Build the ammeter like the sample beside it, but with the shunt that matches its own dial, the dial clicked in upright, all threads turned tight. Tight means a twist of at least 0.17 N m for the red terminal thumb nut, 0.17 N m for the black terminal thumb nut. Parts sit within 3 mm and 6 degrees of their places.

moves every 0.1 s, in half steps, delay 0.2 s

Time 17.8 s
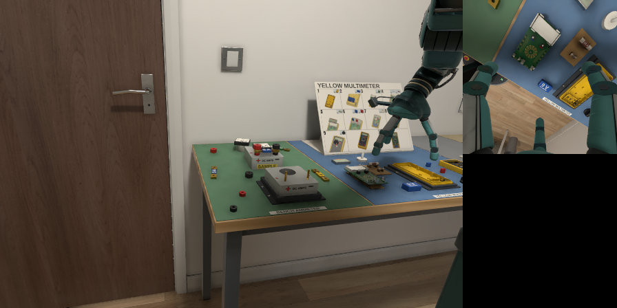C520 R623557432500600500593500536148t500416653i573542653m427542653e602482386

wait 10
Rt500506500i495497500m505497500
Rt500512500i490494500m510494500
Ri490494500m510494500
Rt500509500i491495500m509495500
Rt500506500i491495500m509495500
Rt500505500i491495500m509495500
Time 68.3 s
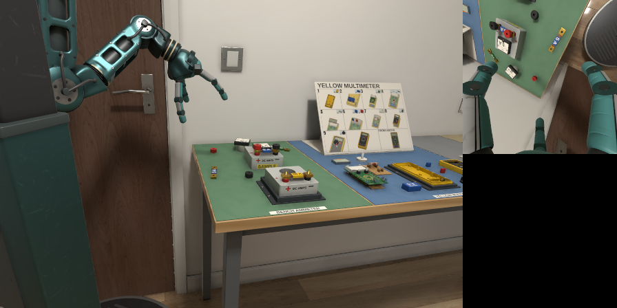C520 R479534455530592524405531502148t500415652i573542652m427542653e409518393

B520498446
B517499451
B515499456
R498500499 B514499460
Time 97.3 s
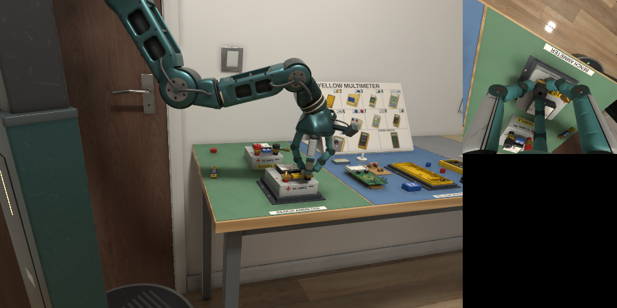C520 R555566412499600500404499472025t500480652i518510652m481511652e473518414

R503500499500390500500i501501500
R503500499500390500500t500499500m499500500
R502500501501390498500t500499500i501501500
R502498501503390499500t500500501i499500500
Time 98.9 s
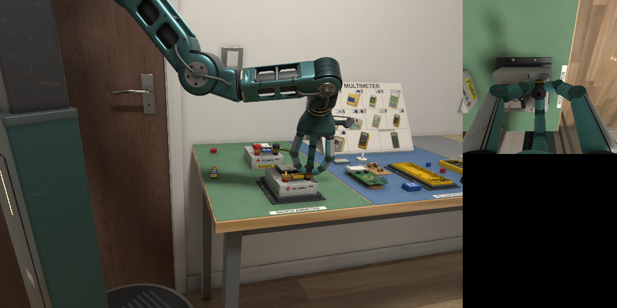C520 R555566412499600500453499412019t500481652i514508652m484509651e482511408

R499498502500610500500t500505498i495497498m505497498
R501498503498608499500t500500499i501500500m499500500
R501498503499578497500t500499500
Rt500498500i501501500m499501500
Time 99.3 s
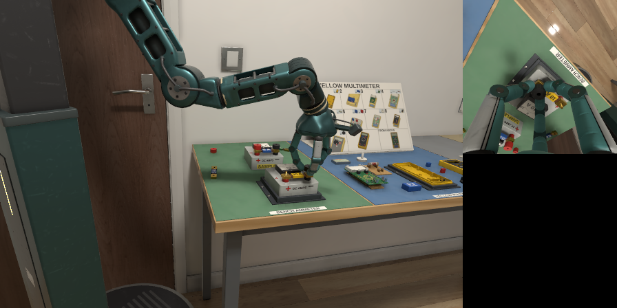C520 R555566412499600501404499473020t500481652i515508652m483510652e473517413

R500500500497476501500t500498500i501501499m498501499
R500502500497426501500t500497499i501501499
R501502498499398502500t500498500i501501499
R501500498500390500500i502501500
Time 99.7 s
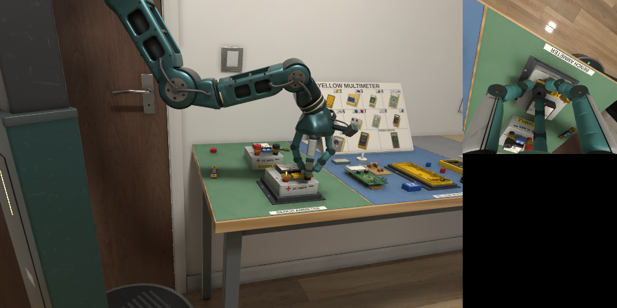C520 R555566412500600500404500473024t500479652i517510652m482510651e472518414

R501498498500388500500i503502501m499500501
R501498498500388500500
R503498499502390501500m499501501
R502500501502390501500t500501500i499500500
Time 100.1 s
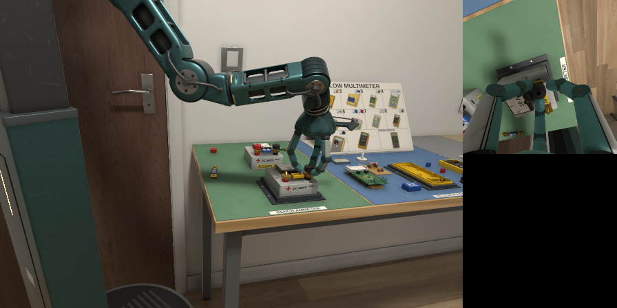C520 R555566412500600499453499412028t500477652i519511652m481511651e480513409

R502500501500390500500t500505500i496498500m503498500
R500500500500392500500
R499498502502422501500t500505500i496498500
Rt500499500i496498500m504498500
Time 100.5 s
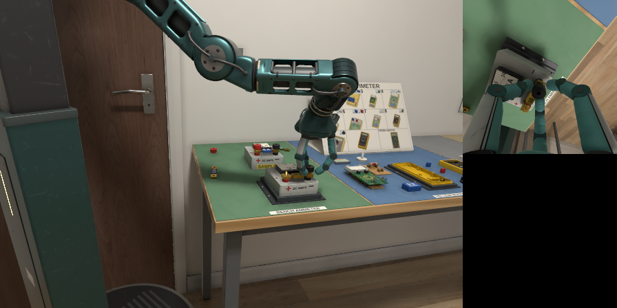C520 R555566412500600499540499408024t500479653i517510652m482511652e498496407

R498500499500524500500t500501500i499500500m500500501
R499500497498576499500t500505498i494497497m506497497
R498500499500604500500t500510496i490494494m510494494
R499500502500610500500t500512495i487492493m513493493
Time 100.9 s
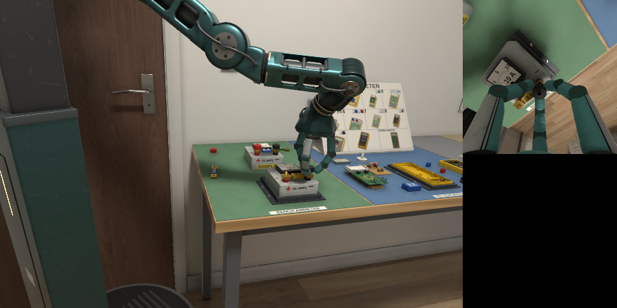C520 R555566412500600499530499405021t500480653i516509653m483510653e496498406

R500500500500610500500i487492493
R500498500501610498500t500511495
R499498502501610498500
R499498502500610500500t500510496i489494494m510494495
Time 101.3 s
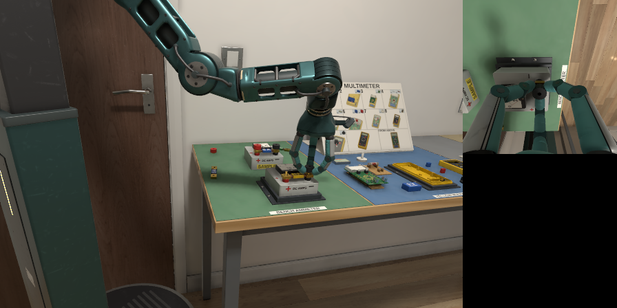C520 R555566412499600500461499408019t500482652i515508652m484509651e485509407

R499500502500610500500t500504498i495497497m505497498
R499498502500608500500t500499500i499500500m499500500
R501498503499578497500i501500500
R501500503499536497500t500498500i501501500m498501500
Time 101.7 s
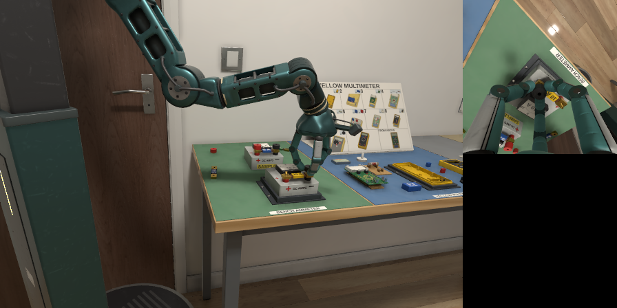C520 R555566412499600500407499464019t500481652i515509652m484509652e475516412

Rt500498500i501501500
R500500500t500496500i502501499m497502500
Ri502501499
R497500501499470502500m499501500
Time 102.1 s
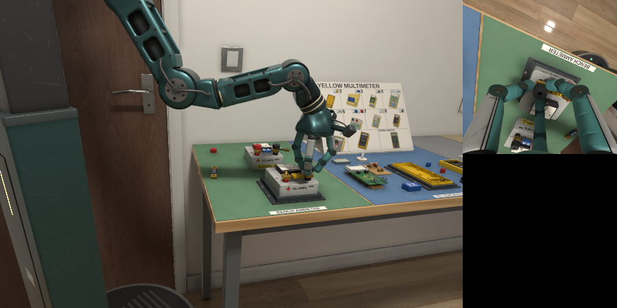C520 R555566412500600500401500489025t500478653i518510653m482511652e472518415

R497502501499428502500i502501500
R500500500500400500500
R501500498502392501500m500500501
R502500496502390501500
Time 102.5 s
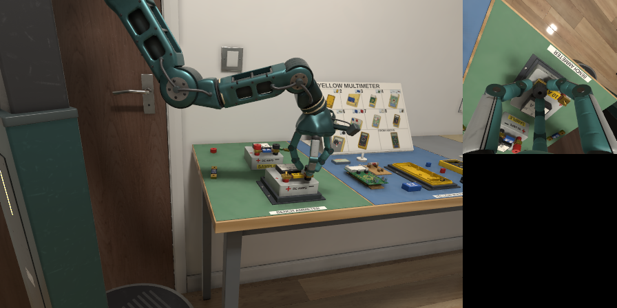C520 R554566412500600499410499457029t500476653i519511652m480511652e473517413

R501500498500390500500
R502498501501390498500m499500500
R502498501500390500500t500501500m501499500
R501498498500390500500t500505500i497498501m505497500
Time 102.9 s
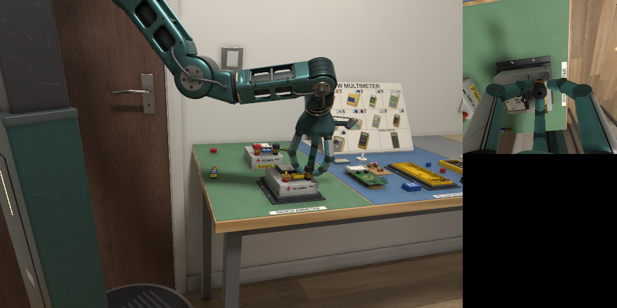C520 R555566412500600499479499402030t500476653i520511652m480512653e486508407

R501500498500390500500
R499500502502418501500t500505500m505497500
R498498504502462501500t500501500i495497500m505497500
R500500500500518500500i495497499m502499499
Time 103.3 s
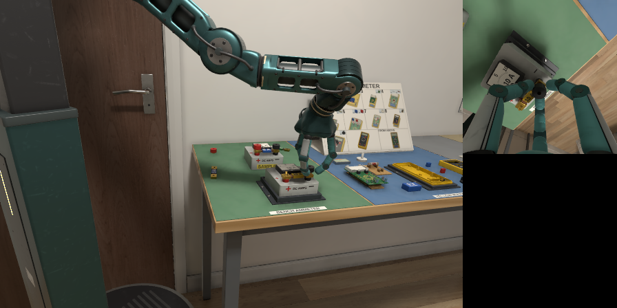C520 R555566412500600500550500413023t500480653i517510653m483510653e500494407

R501500498498570499500t500504499i495497498m506496497
R500500500500602500500t500509496i492495495m511494494
R499500502502610501500t500511495i491495494m512493493
R499500502500610500500t500511495i490494494m513492493
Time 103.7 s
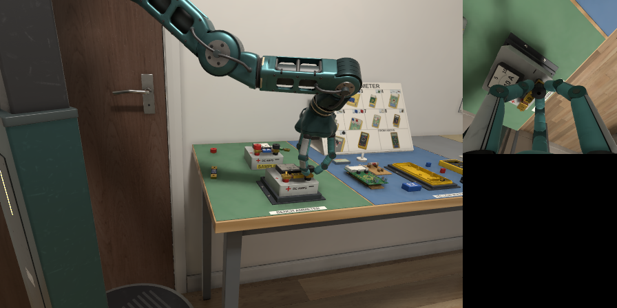C520 R555566412500600499523499403020t500480653i515509653m484509653e496498406

R499500502500610500500t500511495i489493494m514491492
R499498502501610498500t500512495i488493494m515491492
R499498502501610498500t500511495i489493494m514491492
R499498502500610500500t500505498i495497498m507496497
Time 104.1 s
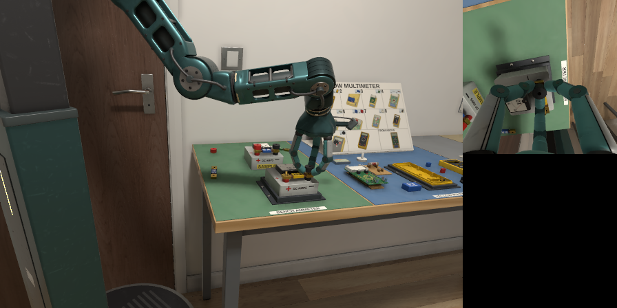C520 R555566412499600500445499416019t500482652i515509652m485509653e482511408

R500498500500610500500t500499500i500500499m499500500
R502498501501582498500i501501500
R501498503499538497500t500498500i501501500m499501500
R499500502500482500500t500498500i501501500m499501500
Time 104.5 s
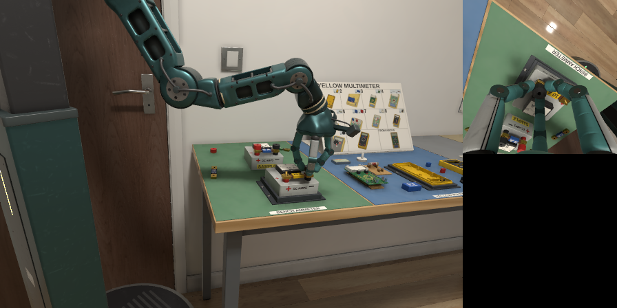C520 R555566412500600501401500484022t500480653i516510652m483510653e472518414

R498502499499430502500t500496500i502501500m497501500
R498502499499400502500i503502500
R500500500500390500500m497502500
R501500498500388500500m498501499
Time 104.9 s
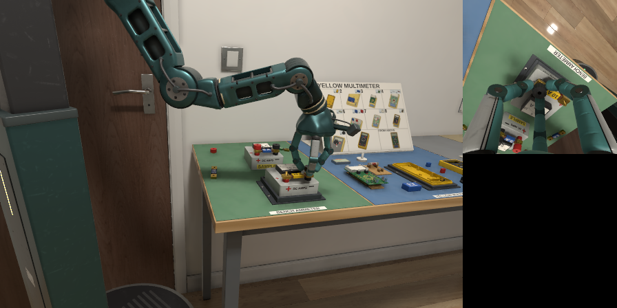C520 R555566412500600500410500457026t500478653i518510652m482510653e473517413

R503500499500388500500
R502498501500390500500
R501498498502390501500t500501500i499500500m501500500
R501500498502390501500t500505500i495497500m504498500
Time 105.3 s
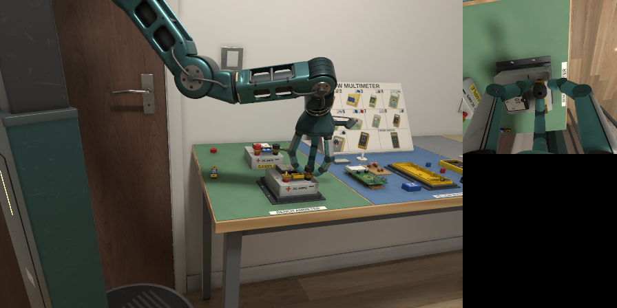C520 R555566412500600499470499405030t500476653i520512653m480512652e483511408

R502500501500392500500
R499498502500418500500t500505500m504498500
R499498502502462501500t500501500i495497500m504498500
R500500500500518500500t500502499i498499499m501499499
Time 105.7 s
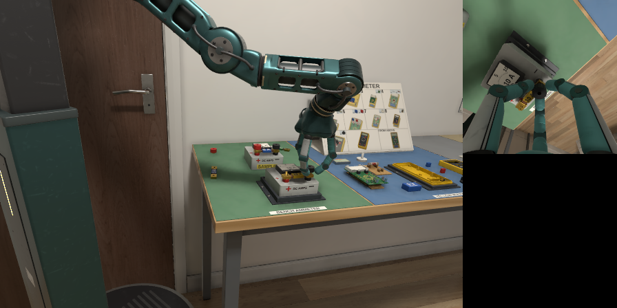C520 R555566412500600500546500411023t500480653i517510653m482510652e497497406

R501500498498572499500t500505498i493496497m506496497
R498500499500602500500t500510496i489494494m511493494
R497500501502610501500t500513494i487492492m514492492
R497500501500610500500m513492493
